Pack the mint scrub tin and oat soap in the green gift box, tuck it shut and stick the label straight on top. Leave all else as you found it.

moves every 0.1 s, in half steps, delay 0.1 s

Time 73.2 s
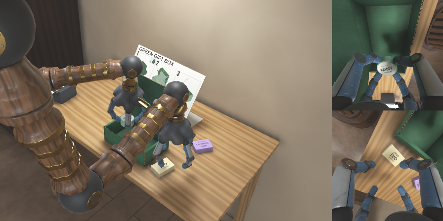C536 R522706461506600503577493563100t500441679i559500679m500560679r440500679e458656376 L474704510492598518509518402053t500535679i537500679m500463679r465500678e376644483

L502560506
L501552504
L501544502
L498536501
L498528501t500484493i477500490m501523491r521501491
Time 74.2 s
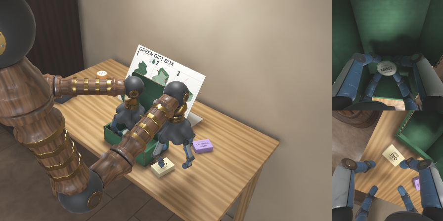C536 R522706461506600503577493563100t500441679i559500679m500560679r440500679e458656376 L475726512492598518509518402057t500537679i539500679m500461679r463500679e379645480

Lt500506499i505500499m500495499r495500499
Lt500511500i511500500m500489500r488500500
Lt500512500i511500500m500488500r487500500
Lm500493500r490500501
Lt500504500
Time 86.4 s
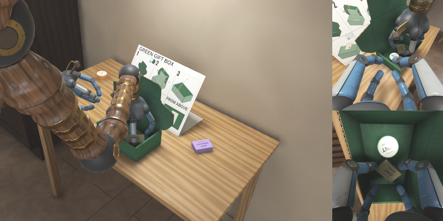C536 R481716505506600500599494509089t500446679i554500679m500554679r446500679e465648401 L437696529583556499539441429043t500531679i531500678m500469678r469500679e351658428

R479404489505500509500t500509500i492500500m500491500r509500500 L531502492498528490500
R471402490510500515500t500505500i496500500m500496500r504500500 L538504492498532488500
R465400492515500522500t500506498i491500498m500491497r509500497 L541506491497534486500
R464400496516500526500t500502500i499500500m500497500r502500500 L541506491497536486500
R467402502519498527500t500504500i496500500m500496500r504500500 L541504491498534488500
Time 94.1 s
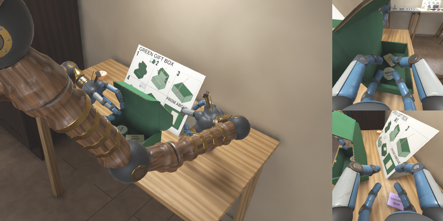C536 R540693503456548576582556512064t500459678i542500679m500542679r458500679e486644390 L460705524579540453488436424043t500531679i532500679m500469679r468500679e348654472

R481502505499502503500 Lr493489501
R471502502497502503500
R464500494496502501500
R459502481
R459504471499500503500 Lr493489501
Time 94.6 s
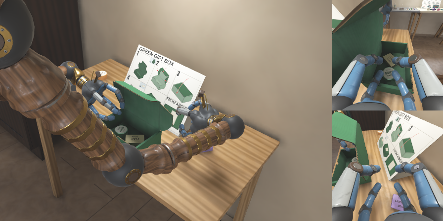C536 R534693503457549576581557510064t500459678i542500679m500542679r458500679e481646389 L460705524579540453488436424043t500531679i532500679m500469679r468500679e348654472

R460504468501496502500
R457504471500492500500
R453506483500490500500 Lm489485503
R452508497500486500500t500499501
R450510510500484500500t500498501
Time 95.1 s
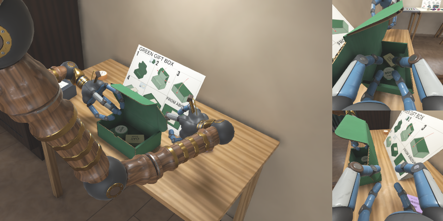C536 R523694495454549574581558512063t500460678i542500679m500542679r458500679e472652383 L460705524579540453488436424043t500531679i531500679m500469679r469500679e348654472

R453508524500484500500e510496509
R455508534497484499500t500497501e516492515 Lr493489502
R458510537497484499500t500496502
R460510541499484498500t500495502
R463510539499486498500t500498502i497500500m500497500r503500500 Lr494490501
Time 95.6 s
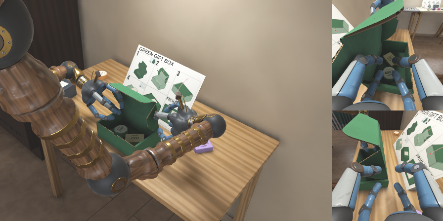C536 R511697501443549566578558524060t500462677i542500679m500542679r458500679e474650386 L460705524579541454488436424043t500531679i531500679m500469679r468499679e348654473

R468508535499490498500t500506501i491500500m500491500r509500500
R474506529499492498500t500512500i488500500m500487500r512500500 Lr495490501
R480504520499494498500t500512500i487500500m500487500r513500500
R487500516t500513500i487500500m500487500r513500500
R487502511500498500500t500503500i496500499m500497499r504500499 Lr495490501
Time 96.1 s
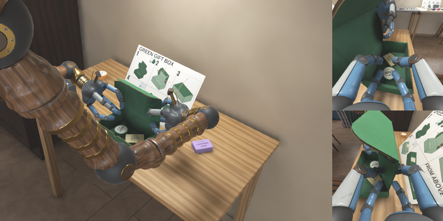C536 R504699509437550559575557532041t500470679i531500679m500531680r469500679e477647392 L460705524579541453488436424043t500531679i531500679m500469679r468500679e348654472

R489502511t500505497i491499495m500491495r508500495
R492502507t500505495i489499493m500489493r510500493 Lm490485502
R494500507i491499495
Rt500507497i491499496m500491496r508500496
R498498501500498500500t500507497i492499497m499491496r508500497
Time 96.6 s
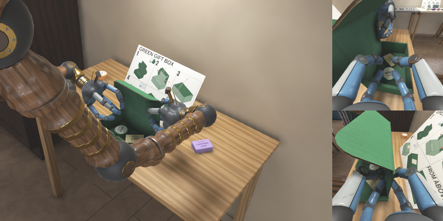C536 R501699511436550559575557533020t500479676i520501675m501519675r482500674e477647394 L460705524579540453488436424042t500531679i531500679m500470678r469500679e348654472

Rt500507497i491499496m499490495r510500495 Lm489484504r495490500
hold
Rt500505498m498491495r509500495
Ri493498497 Lm489484504
Rr508501495
Rm498491495r508502496 Lm489484504r494491502
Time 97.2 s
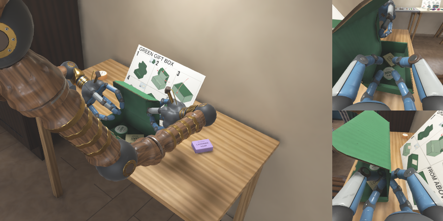C536 R501699511435550558575557534013t500483675i516501674m501516674r487498672e478647394 L460705524579540453488436424043t500531679i531500679m500469679r469500678e348654472

hold
Rr508503495 Lm489484504
Ri494497497 Lr494491502
Rm497490495 Lm489484504
Rr509503495
hold
Rr509504494
R498500501
Rt500504498i494497497
Rr510504494 Lm488484504
hold
Ri495496498
R500502500m496490494r510505493 L499512496r495491501
L497504497499502496500
R498506501 L493492498
R498508501r511505493 L485474501m490487502
R497508499t500505497i493496496m496490494r511506492 L472466511497502499500t500505500i506500500m493485500r491496499
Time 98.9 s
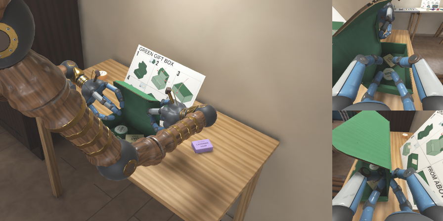C536 R502700512435549558574558534012t500483675i517500675m501514674r487497672e478647394 L460703524579540453487436424051t500531679i531500679m494462682r465492680e348654472

R495508498t500507496i490497494m495489493r514507491 L458464524498500501500t500510500i511500500m501488498r492506499
Rt500509495i487497492m495487491r516508489 L448472543499498503500m508501497r495508499
R496506500i486497492m494486491r516508489 L443482558500498504500m510506498r498508500
Ri486496492r516508488 L444488572502496506500t500502500m507508498
L450490583502494506500
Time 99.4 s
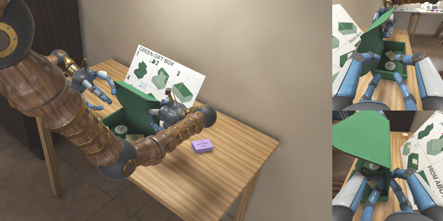C536 R501700511435550558574558534010t500484675i517499675m503513673r489496671e478646394 L449697533578541454489436424068t500541679i541500679m497453680r458498679e345653474

Rm493486491r517509488 L462492587502494506500e486470571
L479492587504494505500e490464576
L502492585504492505500e503462576
Rm492486491r517510488 L528492579504490505500
Rt501508495i487495492 L548492572506490504500
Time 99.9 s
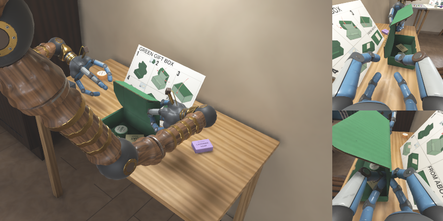C536 R501700511435550558574558534009t500484675i517499675m503513673r489496671e478646394 L441695557579546459497437422065t500542679i542500679m500458679r458500679e342646491

Rt501508495 L566494556507492502500
Rt501508495 L569494536508492499500
Rt501508495r517511487 L562496511
Rt501508495m491486491 L542498486504494499500
Rt501508496 L515500467504496499500
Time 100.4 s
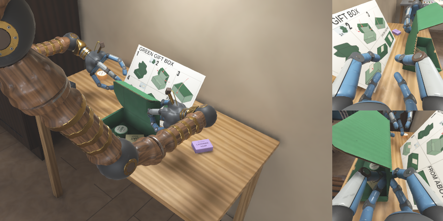C536 R502700512435550558574558534009t500484674i517499675m503513673r489496671e478646394 L458693570581548466502441420065t500542679i542500679m500458679r458500679e351637504

Rt501508496i487494493 L492502456
Rt501508496r518512487 L476502453
Rt501508496 L472504453500502500500
Rt501508496 L477506451500508500500
Rt501508495m490486491 L490506450500512500500
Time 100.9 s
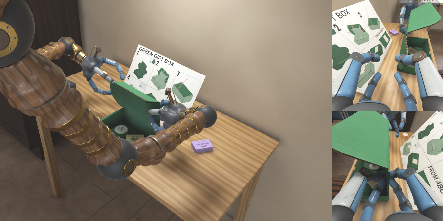C536 R501701511435550558574558534010t500484675i517499675m503513673r489497671e478646394 L454694559581549468502442419064t500541678i542500679m500458679r458500679e347645492

Rt501508495m489486491 L503508450500514500500e498504494
Rt501508495r518512486 L517510453500516500500
Rt501508495 L529508457500516500500t500501501
Rt502508495m488486491 L538508460501516502500t500503501
Rt502508495 L544508464503516501500t500504502
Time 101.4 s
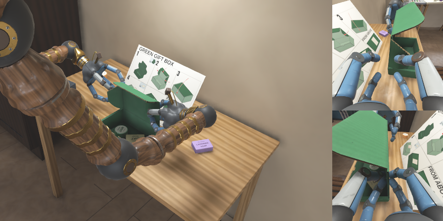C536 R501701512435550558574558534010t500484674i517499675m503513673r489497671e478646394 L457696547576549457491442419062t500539678i542500679m500458679r458500679e348646490

Rt502508495 L545508466503514501500t500498501i494500500m500505500r506500500
Rt502508496 L544508469503514501500t500492501i489500500m500511500r512500500
Rt502508496i487494493m487486491 L537506473500512500500t500489501i488500500m500511501r513500500
Rt502508496 L528504479500508500500t500489500i487500499m500512500r513500499
Rt502508495 L522500483500504500500t500488500i487500500m500513500r513500500
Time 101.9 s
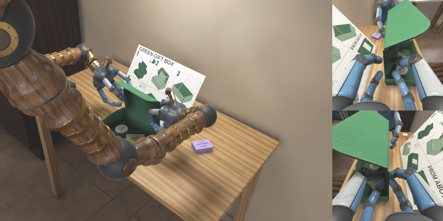C536 R502701512435550558574558534010t500484675i517499675m503513673r489497671e478646394 L468699539569549447481442421044t500530679i532500679m500467679r469500679e355643495

Rt502508495 L517500487502504499500t500494500i493500500m500512500r506500500
Rt502508495 L512500491t500495500i495500500m500506500r506500500
Rt502508496 L510500492501502502500t500496498i495500497m500505497r506500497
Rt502508496m486486491 L509500490t500489494i485500491m500514491r516500491
Rt502508496 Lt500487492i481500489m500519488r519500488
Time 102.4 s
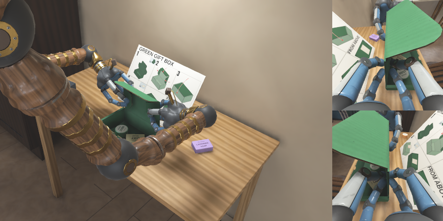C536 R502701512435550558575558534010t500484675i517499675m503513673r489497671e478646394 L472699537567550445478443421022t500520678i521500678m500479679r481500678e358641497

Rt502508495 L502500495t500492496i488501494m499512493r511500494
Rt502508495 Lt500492496i487502493m498514492r511499494
Rt502508495i487493493m485486491 L499498496t500490494i484503490m497516490r514499491
Rt503508495 Lt500488492i481503488m497519488r517499489
Rt503508495 Lt500491494i485504491m496515491r513499492
Rt503508495 Lt500490494i483504490m496517490r515498490
Rt503508495
Rt503508495r518513486 Lt500489493m496518489r516497489
Rt503508495m484486490 Li483505489m495518489
Rt503508495
Rt503508495
Rt503508495
Rt503508495 Li482506489m494518489r517497488
Rt503508495m483486490 Lt500494497i491503495m497509495r509498495
Rt503508495 Lt500499500i499500500m500501500r501500500
Rt503508496 Lt500501500i501500500m500499500r499500500
Rt503508496 Lt500502500i501500500m500499500r498500500
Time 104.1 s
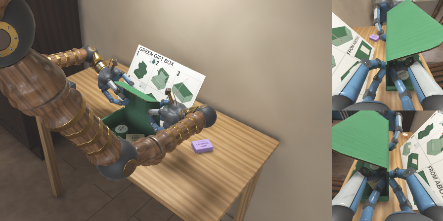C536 R501701512435550558575557534010t500484674i517499675m503513673r489497671e478646394 L472699536567550445479443421014t500516676i516498676m502483676r488501674e358641497

Rt503508496 Lt500502499i502501499m499498499r498500499
Rt503508495 Lt500503500i502501500m499498500r497500500
Rt503508495 Lt500512501i512502501m498488501r486499502
Rt503508495r517513487 Lt500522503i522503503m497478503r479499504
Rt504508496 Lt500529502i525502503m498475502r476499504
Rt504508496 Lt500525501i516501502m499485502r483499503
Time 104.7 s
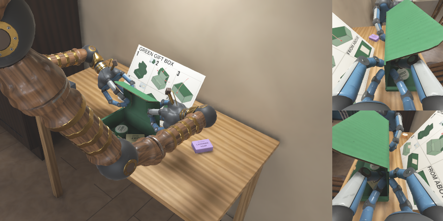C536 R501700512435549558574557534010t500484675i517499675m503513673r489497671e478646394 L472699536567550445479442421038t500529677i527499676m501472677r475501675e358642496

Rt504508495i487492493 Lt500517500i507500501m500494501
Rt504508495 Lt500508501r495500501
Rt504508495 Lt500502501
Rt504508495 Lt500497501
Rt504508495 Lt500494501
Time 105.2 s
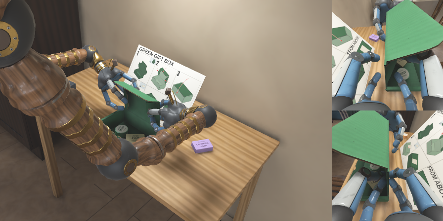C536 R502700512435549558574558534010t500484675i517499675m503513673r489497671e478646394 L472699536567550445479443421078t500555679i543500678m500457679r458500679e358641496

Rt504508495 Lt500493500
Rt504508495 Lt500492500
Rt504508495 Lt500492500
Rt504508495 Lt500493500
Rt504508495 Lt500494499
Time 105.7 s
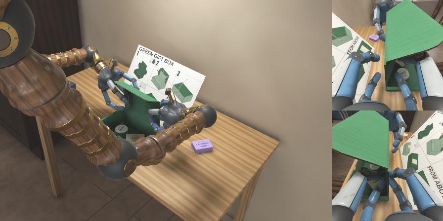C536 R502700512435549558574558534010t500484675i517499675m503513673r489497671e478646394 L472699536567550445479443421069t500545679i543500678m500457679r457500679e358641496

Rt504508495 Lt500496499
Rt504508495 L498498501
Rt504508495 L491498505
Rt504508495 L482496515500498500500
Rt504508495 L467492525500496500500
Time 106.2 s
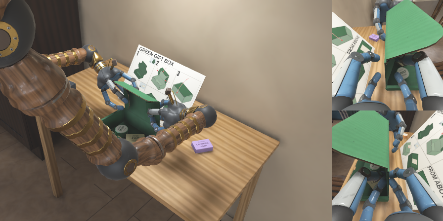C536 R502700512435549558574558534010t500484675i517499675m503513673r489497671e478646394 L471699537567550446479443421065t500542679i543500678m500457679r457500679e358641497

Rt504508495 L455490534499496498500e480494514
Rt504508495 L448490537500496500500e477492517
Rt504508495 L442490534t500501500
Rt504508495 L444496517t500495500i495500500m500505500r505500500
Rt504508495m483486491 L448506492499502503500t500492500i490500500m500511500r511500500
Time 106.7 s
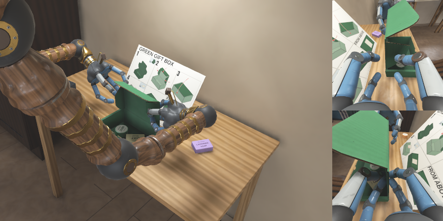C536 R502700512435550558574558534010t500484674i517498675m503513673r489497671e478646394 L458697546569550448481443420064t500541679i543500678m500457679r457500679e352641498

Rt504508495 L452518469498504505500t500495500i489500500m500511500
Rt504508495 L456526450496504508500t500495500i496500500m500505500r505500500
Rt504508495 L465532441498504507500t500499500i499500500
Rt504508495 L474538437500502504500t500494498i494500497m500507497r507500497
Rt504508495 L485538444499502503500t500498500i498500500m500502500r502500500
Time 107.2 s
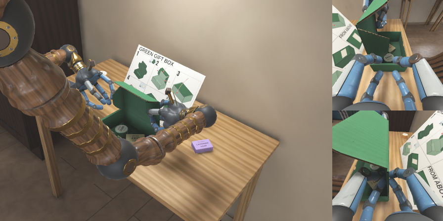C536 R501700512435550558575557534010t500484674i517498675m503513673r489497671e478646394 L446704536566552446482441421047t500533679i534500679m500467679r467500679e346647488

Rt504508495 L496538455t500496499i495500498m500506498r506500498
Rt504508495 L500536472t500491496i487500495m500513494r513500494
Rt504509495 L499536485t500499500i500500501m500501500r501500500
Rt502504498i494496497m495493496r509504495 L499532496t500504502i504500503m500495503r495500503
R499504496t500500499i499500500m500500501r500501500 L500528500
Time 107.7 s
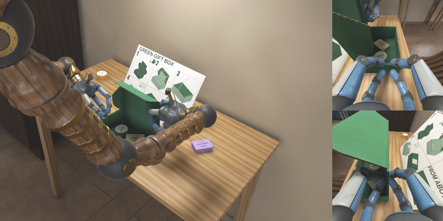C536 R501700512435550558575557534010t500484675i517498675m503513673r489496671e478646394 L445714527565552445482440422031t500526677i526500676m500476675r476500676e346651479

R505500492499502498500t500499500i501500500m500501500r499500500 L499520498r495500502
R516492481500506500500t500499500i501500500m499502500r498500500 L499510496
R530484467500506500500t500499500i501500499m498503500r497501500 L500508496
R543480454500504500500t500498500i502499499m499503500r497501500 Li499496500
R546480451498504501500t500488501i511500501m498514502r486502504 Lt500498500
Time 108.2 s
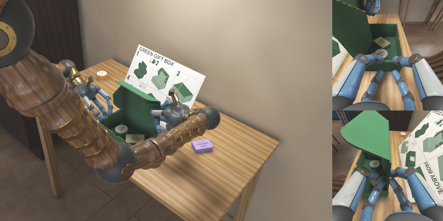C536 R506699507438550560576557531016t500480676i520499676m503516674r486496671e477647392 L445717528565552445482440422044t500533679i532503679m500469679r469500679e347650481

R544478453497504503500t500478502i521500502m497523504r478502506 Lt500497500i499495500
R538466458491504505500t500480503i522501503m498523504r477502506 Lt500497499i499495499
R530448467484506508500i514501502r483502504 Lt500497499i499494499
R521432481476510511500i505501501m500507501 Lt500497499
R512418498473514514500r495501501 Lt500497499i499494500
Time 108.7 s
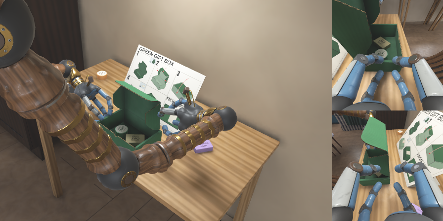C536 R517689496439553559575563521063t500458678i542500678m500540678r461499678e479648388 L445717528565552445482440422044t500532679i532502679m500469679r469500679e347650482

R504410516471516515500t500494501i505500501m500507501r492500501 Lt500496499i499493500
R498410529471518515500t500489500i511500500m500512500r488500500
R489418538475518514500t500489500i512500500m500512500r488500500e524482525 L499508496
R473430547478516510500 Li498493499
R455448551482512509500t500497500 Li498492499
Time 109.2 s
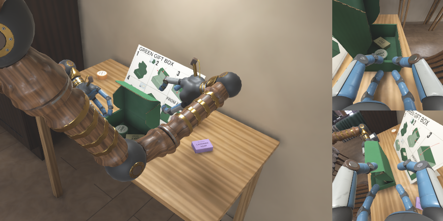C536 R517666502442560555567574491086t500447679i553500679m500552678r448500679e484644392 L445717528565552444482440422043t500532679i532502679m500469679r469500679e347650482

R438464556488510509500
R426480560492508507500 Lt500496499
R423492561493506505500
R423500561497506503500 Li497492499
R427508562500506504500 Li497491499
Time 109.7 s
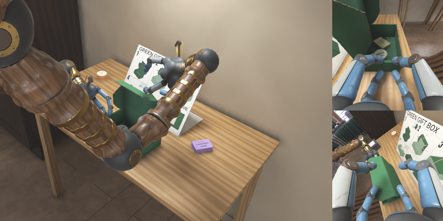C536 R499660518442562553561576477090t500445679i555500679m500554678r446500679e481643399 L445717527565552444482440422043t500531679i532501679m500469679r469500679e347650481

R437510554499504503500
R450508542499502503500
R467504527501502502500
R485502510
R496500501 Li496490499
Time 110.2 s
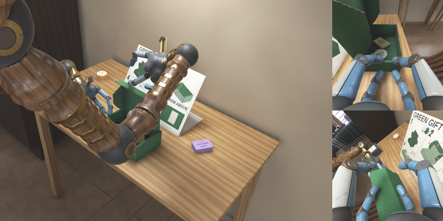C536 R485662530442562553558577474090t500445679i555500679m500554678r446500679e476643404 L445717528565552444481440422043t500531679i532501679m500469679r469500679e347650481

R499500498
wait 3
Li496490498
hold
Li496489498
R500498496
Lt500496498
R499500498 Li495489498
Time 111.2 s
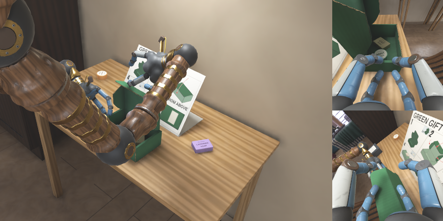C536 R485662530442562554558577475090t500445679i555500679m500554678r446500679e476644404 L445717527565551444481440422042t500531679i532501679m500469679r469500679e347650481

hold
hold
R501508497 Lt500497499
R501518497
R495526491 Li495489497
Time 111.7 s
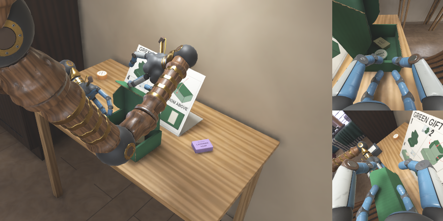C536 R485663530442562554558577474090t500445679i555500679m500554678r446500679e476644404 L445717527565551445481440422042t500531679i532501679m500469679r469500679e347650481

R487530483501500497500
R479528472503498497500 Li495488497
R471522462505496496500
R468520461508492493500 Li494488498
R467522463509488490500r498502501
